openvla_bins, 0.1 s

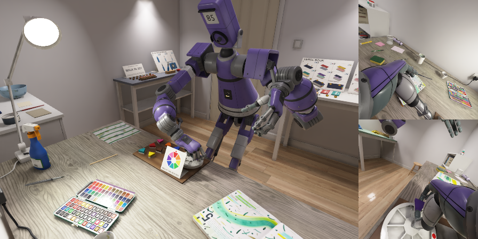R 84 185 955, 28 84 47, 74 12 -66, 15, tips 17 26 106, 17 67 108, 6 45 63, -10 43 56. L 247 -3 710, -78 55 31, -7 -56 83, 96, tips 15 12 123, 21 -106 124, 4 -106 125, -13 -107 122. Base. Camera 1342, -1 -92 -40

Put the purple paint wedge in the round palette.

128 130 129 128 128 128 0 128 128 128 128 128 128 128 128 128 128 128 128 128 128 128 128 128 128 255 128 128 128 128 128 128 128 128 128 128 128 128 128 128 128
